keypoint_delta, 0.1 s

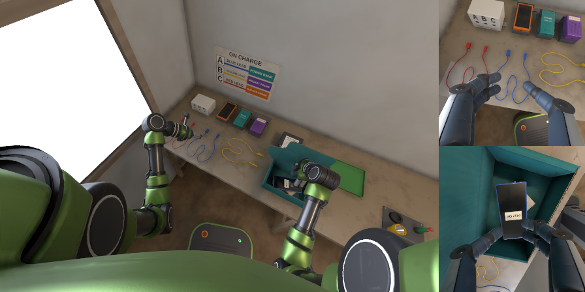R 357 762 278, -5 100 4, -16 3 -99, 30, tips 0 -23 144, 12 24 146, -12 24 146. L -132 675 482, 24 82 52, 91 0 -41, 36, tips 0 27 146, 12 -26 146, -12 -26 146. Base. Camera 874, 0 86 52, 100 0 0

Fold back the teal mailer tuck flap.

R500500500501500505499500495t500496501i500502501m500501501 L500500500500500500500500500t500500499i500500500m500500500 B500500500
